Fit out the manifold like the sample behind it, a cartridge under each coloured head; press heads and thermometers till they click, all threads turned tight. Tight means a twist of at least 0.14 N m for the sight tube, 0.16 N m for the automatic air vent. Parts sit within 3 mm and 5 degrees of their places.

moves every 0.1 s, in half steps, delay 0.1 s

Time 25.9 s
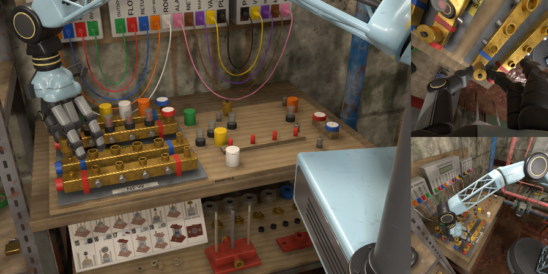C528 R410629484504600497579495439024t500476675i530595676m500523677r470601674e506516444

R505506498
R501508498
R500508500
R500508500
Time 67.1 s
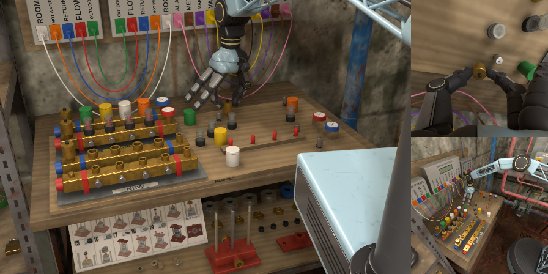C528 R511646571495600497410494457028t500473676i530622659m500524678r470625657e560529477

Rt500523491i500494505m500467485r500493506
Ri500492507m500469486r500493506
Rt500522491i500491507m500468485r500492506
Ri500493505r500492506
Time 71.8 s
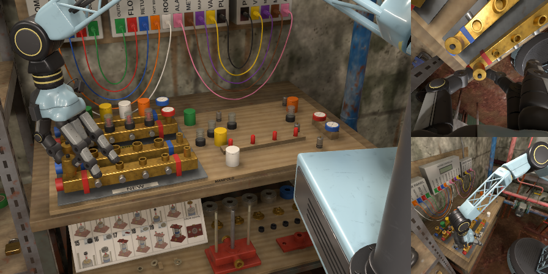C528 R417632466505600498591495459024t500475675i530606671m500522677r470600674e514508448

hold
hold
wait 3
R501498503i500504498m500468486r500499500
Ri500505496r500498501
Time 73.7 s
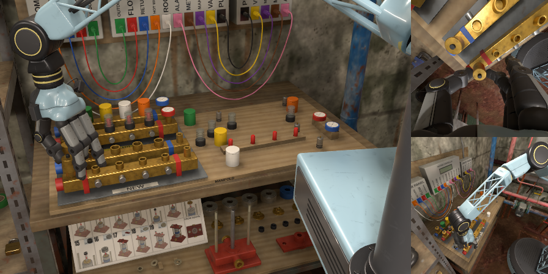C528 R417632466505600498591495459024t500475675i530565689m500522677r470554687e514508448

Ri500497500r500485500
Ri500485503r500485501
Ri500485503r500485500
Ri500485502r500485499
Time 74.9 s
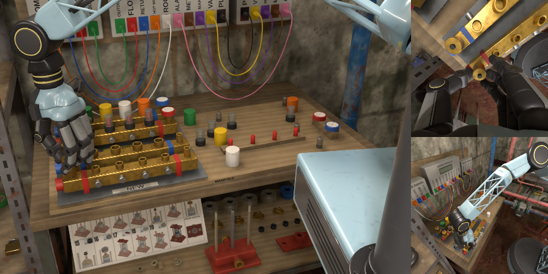C528 R417632466505600498591495459024t500475675i530528690m500522677r470513681e514508448

Ri500499499r500499498
Ri500487498r500499498
Ri500485497
Ri500485497r500499499
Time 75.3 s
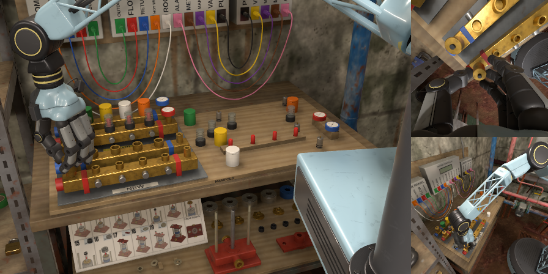C528 R417632466505600498591495459024t500475675i530523689m500522677r470511679e514508448

Ri500486496
Ri500486496
Ri500489496
Ri500493497
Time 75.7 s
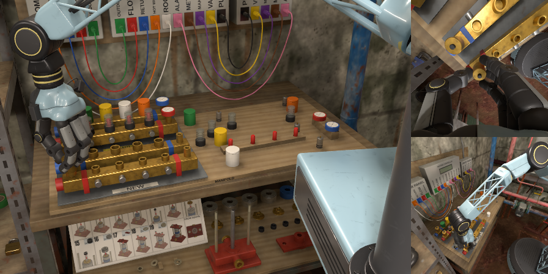C528 R417632466505600498591495459024t500475675i530506684m500522677r470510678e514508448

hold
hold
R501500503501522498500
R501502503501548498500
R503502503502570501500
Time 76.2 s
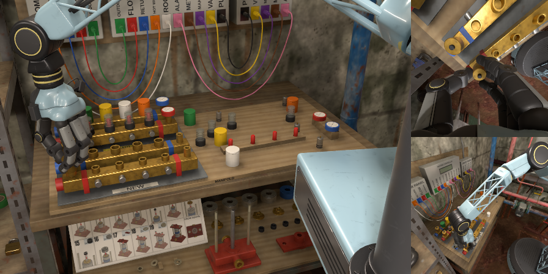C528 R417632466505600497588494454024t500475675i530501682m500522677r470510678e514508447

R503500503502586501500
R503502503500592500500
R503502503500592500500
R503500503502592501500
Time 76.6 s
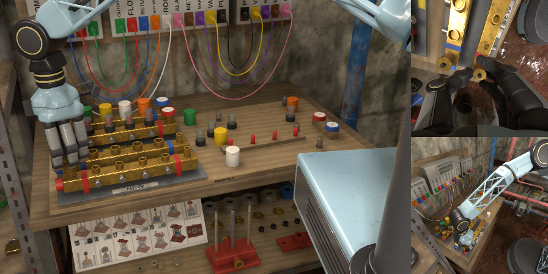C528 R417632466503600495547494412024t500475675i530501682m500523677r470510678e512505444

R504500501502592501500
R504500501502592501500
R502502501500592500500
R502502501500594500500
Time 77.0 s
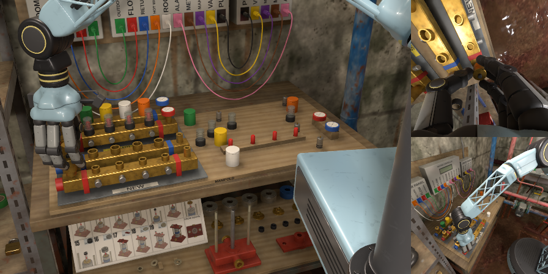C528 R417632466499600495480495402024t500475675i530501682m500523677r470510678e510500439

R502500501502596501500
R502500501502596501500
R502502501502594501500
R502502501500594500500
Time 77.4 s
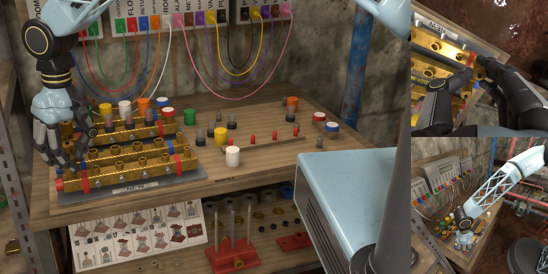C528 R417632466496600497420495440024t500475675i530501682m500523677r470510678e507495432

R500500500500596500500
R500500500501594498500
R500500500503594499500
R500502500502594501500
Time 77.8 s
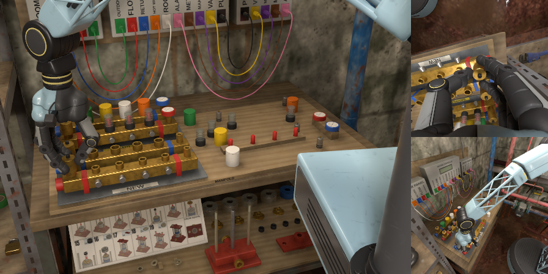C528 R417632466495600500400495508024t500475675i530501682m500523677r470510678e501492423

R499500502502594501500
R499500502500594500500
R497502501500594500500e463510447
R499502502502594501500
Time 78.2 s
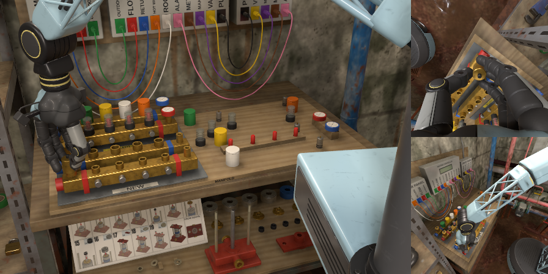C528 R417633466496600503430495571024t500475675i530501682m500522677r470510678e495491413

R499500502503596499500
R499500504501596498500
R499502504500594500500
R499500504502594501500
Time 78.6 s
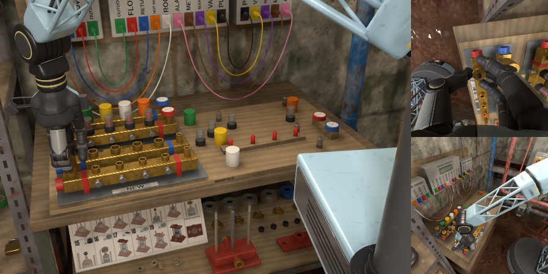C528 R417633466500600505495495600024t500474675i530501682m500522677r470510678e488494403

R499500504502594501500
R499502504502594501500
R499500504502592501500
R499500504500590500500
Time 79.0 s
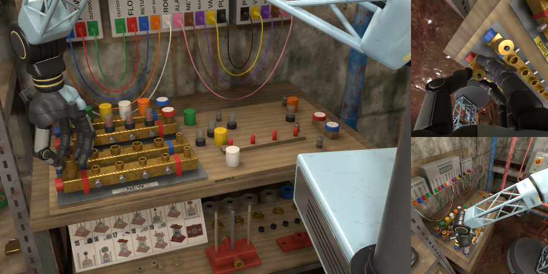C528 R417633466503600504555495583024t500474675i530501682m500522677r470510678e483499396

R500502504500590500500
R500500504501592498500
R500500504501592498500
R500502504502590501500
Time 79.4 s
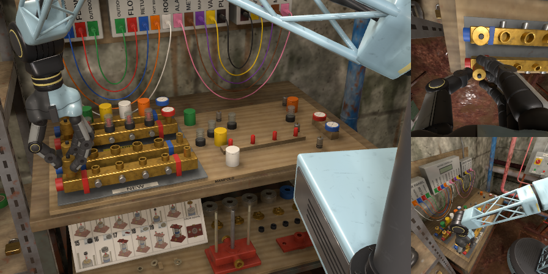C528 R417633466506600501598494520024t500474675i530501682m500522677r470510678e479504391

R502500505502588501500e484524481
R502500505500578500500
R502500505500564500500
R503500503500538500500
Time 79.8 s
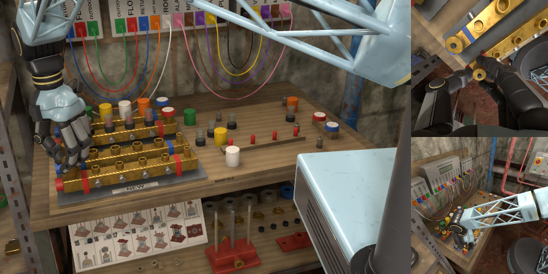C528 R417633466505600498590494457024t500475675i530501682m500522677r470510678e476508387

hold
hold
Rt500507497i500506500m500484494
Rt500488500m500507500
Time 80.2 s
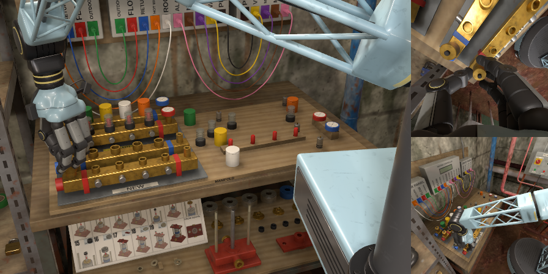C528 R417633466505600497581494442024t500475675i530501682m500522677r470510678e475509387

Rt500487499i500506500m500506498
Rt500487499i500506500
R500502500500500500500t500495500i500506500m500508499
Rt500502501i500506500m500504502
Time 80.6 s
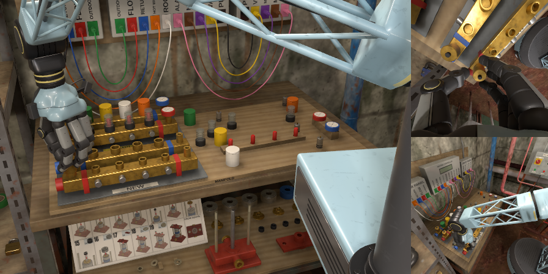C528 R417633467505600497581494442040t500464674i530507682m500527676r470510678e475509387

Rt500505501i500505499m500502502
Rt500504501i500502499
Ri500500498
Rt500501501i500498498
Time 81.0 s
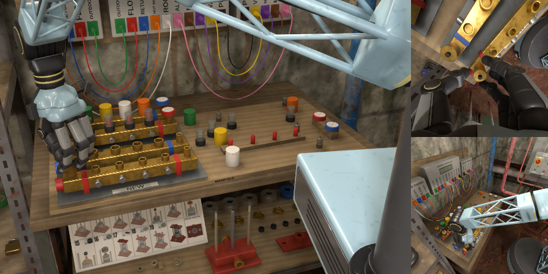C528 R417633467505600497581494442042t500466675i530513681m500531678r470510678e475509387

Ri500498498
hold
R500500500500496500500
R501500498500476500500
R501498498500454500500
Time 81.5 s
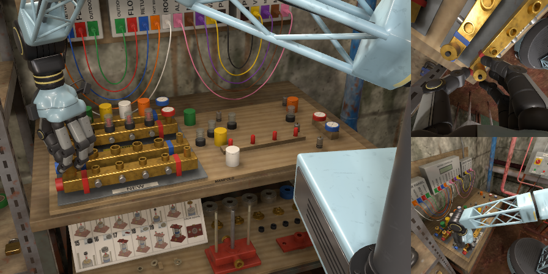C528 R417633467505600497583494445041t500467676i530511678m500531678r470510678e475509387

R500496500500432500500
R500496500500416500500
R500498500500410500500
R501500498500410500500
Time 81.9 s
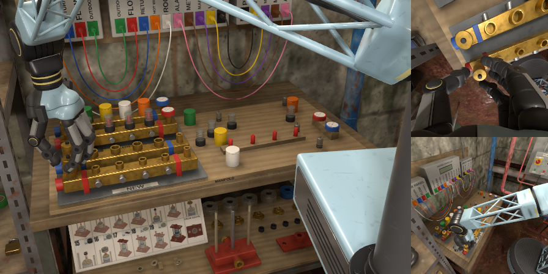C528 R417633467506600500600494496041t500467676i530511678m500531678r470510678e477506389

R501498498500410500500
R502498501500410500500e514480514
R500498500498410499500
R501498498498408499500
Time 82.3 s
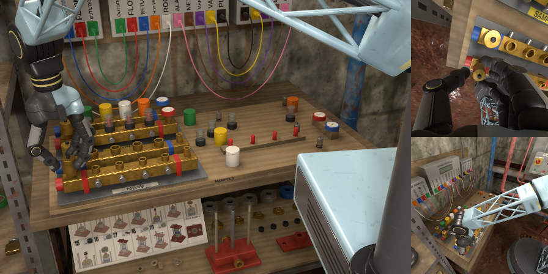C528 R417633466505600503579494561041t500467676i530511678m500531678r470510678e480501393

R502500501500406500500
R503500499500406500500
R501498498500406500500
R503498499498406499500
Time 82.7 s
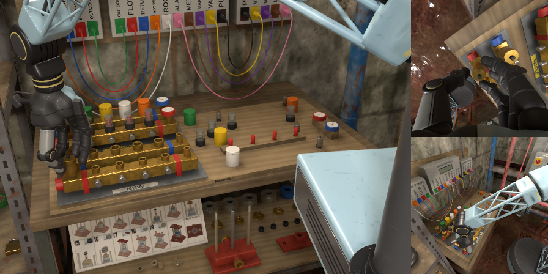C528 R417633466502600506520494598041t500467676i530511678m500531678r470510678e485496399

R500498500498406499500
R500500500500406500500
R503500499500406500500
R503498499498406499500
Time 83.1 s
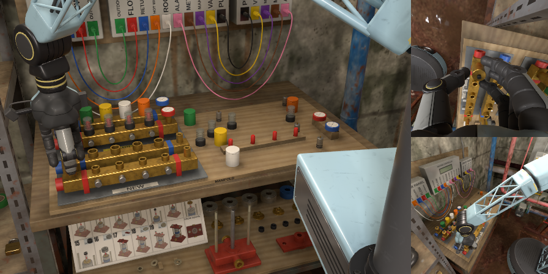C528 R417633466498600505458494591041t500467676i530511678m500531678r470510678e491493407

R502498501498406499500
R502500501498406499500
R502500501498406499500
R502500501498406499500e527506545
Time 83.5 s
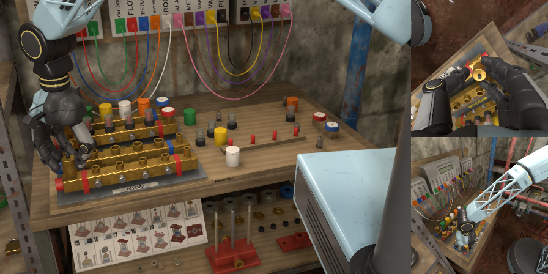C528 R417633466496600502405495532041t500467676i530511678m500531678r470510678e498491418

R502500501497406501500
R500500500497406501500
R501498503498406499500
R502500501500406500500
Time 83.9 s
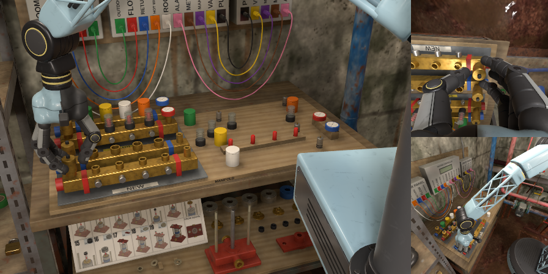C528 R417633466496600498408495461041t500467676i530511678m500531678r470510678e504493428

R500500500500406500500
R502500501498406499500
R502500501498408499500
R502502501500408500500
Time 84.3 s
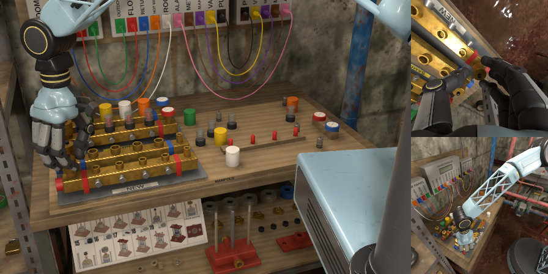C528 R417633466498600495456495410041t500467676i530511678m500531678r470510678e509498436

R499498502500410500500
R500500500498410499500
R500500500498410499500
R500500500500410500500
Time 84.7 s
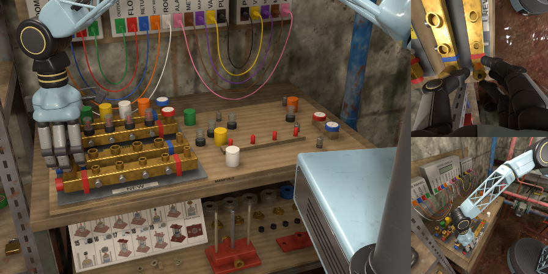C528 R417633466502600495524494403041t500467676i530511678m500531678r470510678e512503443

R500500500500410500500
R500500500500410500500
R500500500500422500500
R500500500500438500500
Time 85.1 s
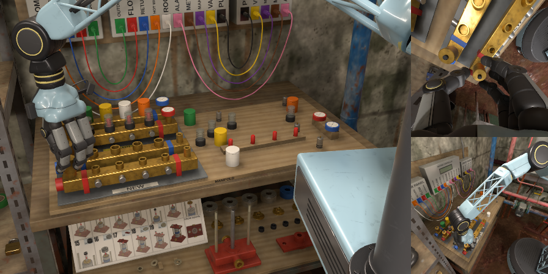C528 R417633466505600497580494440041t500467676i530511678m500531678r470510678e513507447

R500498500500462500500
hold
hold
hold
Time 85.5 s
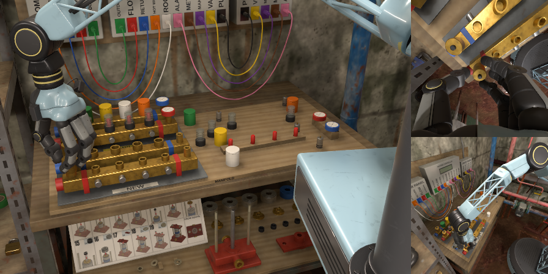C528 R417632466505600498591495460041t500467676i530511678m500531678r470510678e514509448

hold
Rt500508500m500494502
Rm500487496
Rm500487496
Rm500487496
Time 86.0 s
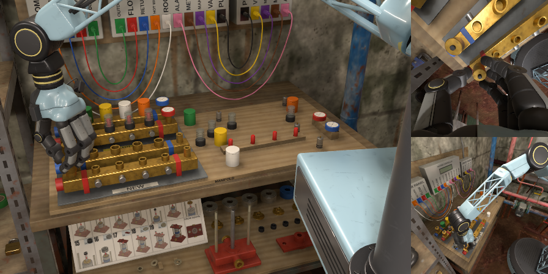C528 R417632466505600498591495459028t500473676i530511678m500524677r470510678e514509448

Rt500504500m500487496
Rt500505499
Rt500507499m500488495
Rt500509498
Rt500510497
Rt500511496
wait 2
R503498499500522500500
R503498499500548500500
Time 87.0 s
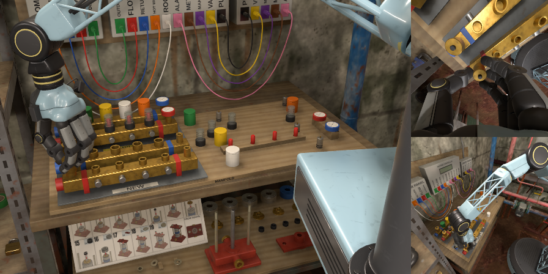C528 R417633466505600498590495457025t500475676i530511678m500524677r470510678e514509448

R501498498500570500500
R501498498500584500500
R501498498500590500500
R501498498500592500500
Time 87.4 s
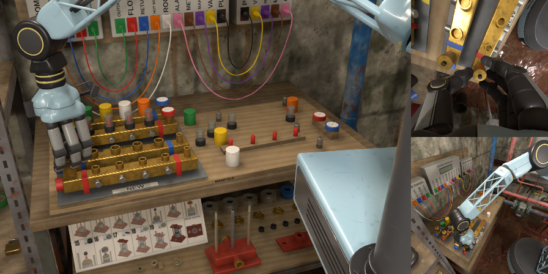C528 R417633466503600496554495416025t500475676i530511678m500524676r470510678e513506446

R501498498500592500500
R501498498500590500500
R501498498500590500500
R499498497502590501500t500501500
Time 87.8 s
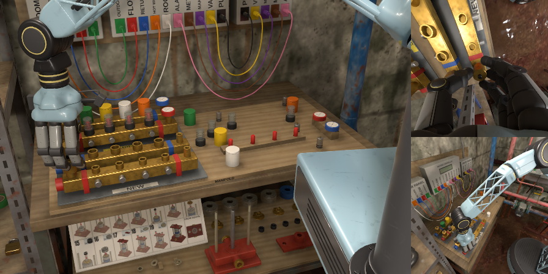C528 R417633466500600494488494401025t500475676i530511678m500524676r470510678e511502441

R499498497502590501500
R501498498500592500500e481476462
R500500500500594500500t500504499
R500500500502594501500t500507498
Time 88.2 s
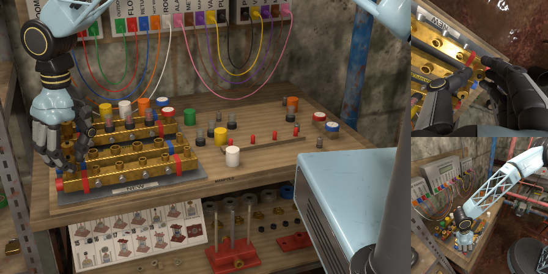C528 R417633465497600496427495432026t500473677i530511678m500522676r470510678e507496434

R502498501502594501500t500509497
R502500501499594502500
R500500500499594502500
R500498500502594501500
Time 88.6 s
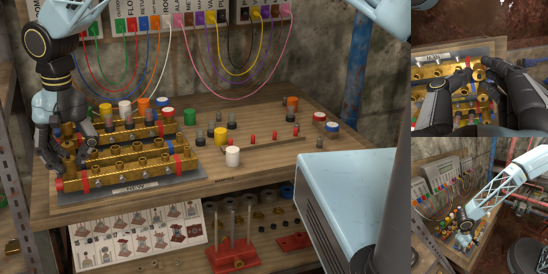C528 R417633466495600499400495497025t500474676i530511678m500522676r470510678e502493425

R500498500502594501500
R500498500500594500500
R500498500500594500500
R500498500502596501500
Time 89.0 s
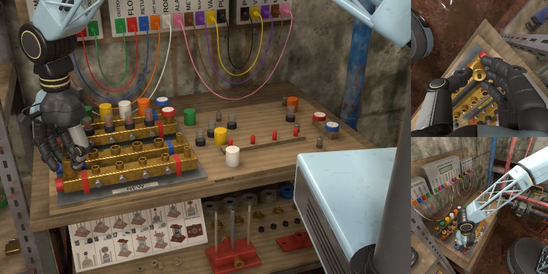C528 R417633466496600503423496564025t500474676i530511678m500522676r470510678e496492416

R500498500502596501500
R500498500502594501500
R500498500500594500500
R500498500500594500500e467520453
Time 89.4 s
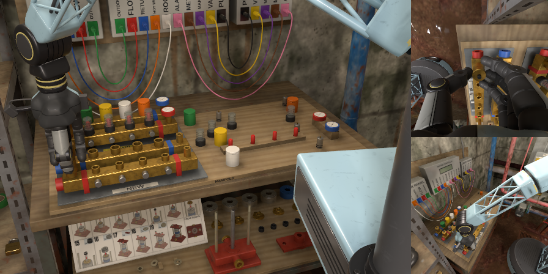C528 R417633466499600505485495599026t500474676i530511678m500523676r470510678e490493406

R500498500503594499500
R500498500503594499500
R500498500502592501500
R502498501502590501500
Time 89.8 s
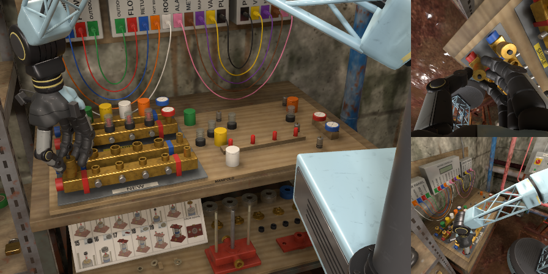C528 R417633466503600504554495584026t500474676i530511678m500523676r470510678e483498397

R500498500500590500500
R500498500500590500500
R502498501500590500500
R500498500502590501500
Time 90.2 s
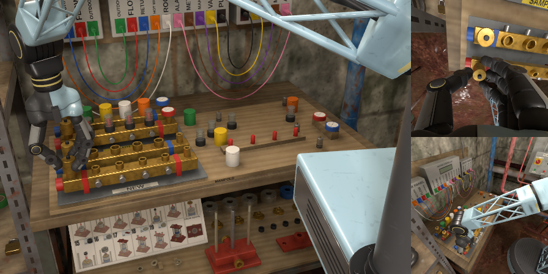C528 R417633466505600502592495539026t500474676i530511678m500523676r470510678e479503392

R500498500502592501500
R501498498500592500500
R503500499500590500500e479532472
R503498499500578500500e477534465
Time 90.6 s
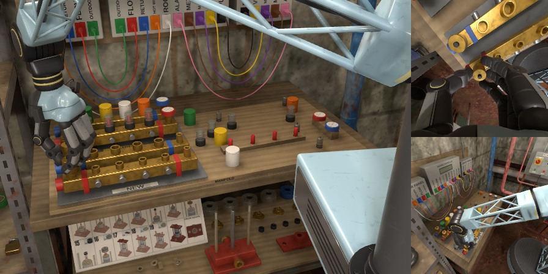C528 R417633467505600498593495462026t500474676i530511678m500523676r470510678e476507388

R501498498500564500500
R500498500500540500500
R500498500500516500500
hold
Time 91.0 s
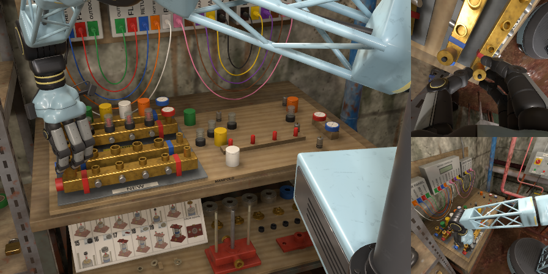C528 R417633467504600496570495429026t500474676i530511678m500523676r470510678e473512384

hold
Rt500488500m500508500
Rt500487499m500506499
Rm500506498
Rt500494500m500507500
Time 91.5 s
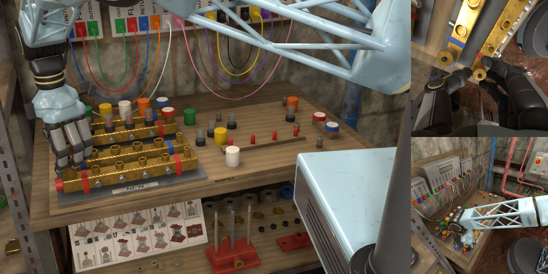C528 R417633466504600496570495429031t500471676i530511678m500526676r470510678e473512384

Rt500501500m500503502
Rt500504500m500500502
Rm500499502
Rt500503500m500499501
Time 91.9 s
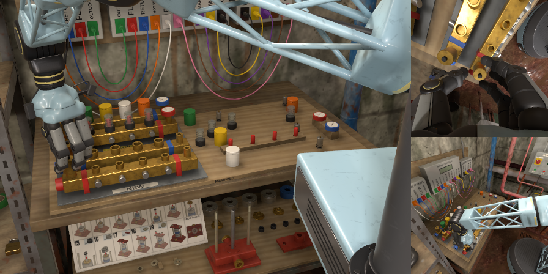C528 R417633466504600496570495429045t500464676i530511678m500532677r470510678e473512384

hold
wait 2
R501500498500476500500
R501500498500450500500
R502498501500430500500
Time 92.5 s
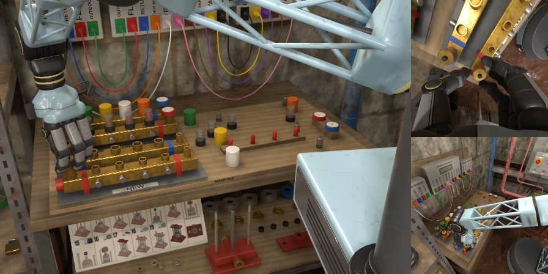C528 R417633466504600496572495431041t500467675i530511678m500531678r470510678e473512384

R502498501500416500500e507486509
R500498500500410500500
R500500500500410500500
R500498500500410500500
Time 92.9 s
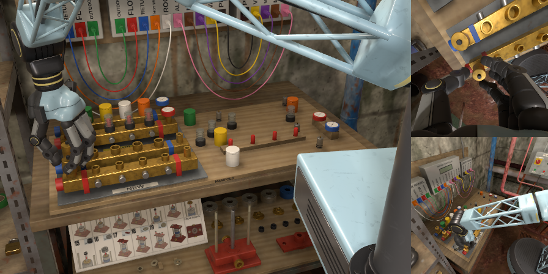C528 R417633466506600500599494488041t500467675i530511678m500531678r470510678e475508386

R501498498500410500500
R501500498500410500500
R500498500500410500500
R501500498499410497500e515480517
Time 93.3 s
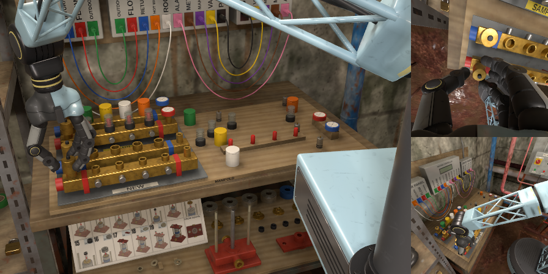C528 R417633466504600503584495554041t500467675i530511678m500531678r470510678e479503390

R501498498498410499500
R501498498500408500500
R503498503500410500500
R501498498500410500500
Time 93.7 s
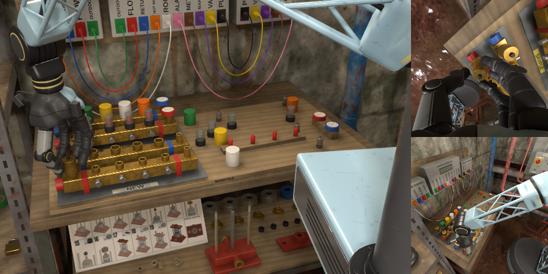C528 R417633466502600505530494595041t500467675i530511678m500531678r470510678e483498395

R501500498498410499500
R502498501498410499500
R502500501498410499500
R503500499498408499500e527490541
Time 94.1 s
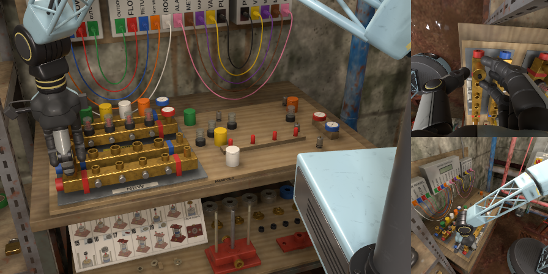C528 R417633466499600505462495592041t500467675i530511678m500531678r470510678e489493404

R503500499497408501500
R502498501499406502500
R501498503500406500500
R502500501498406499500
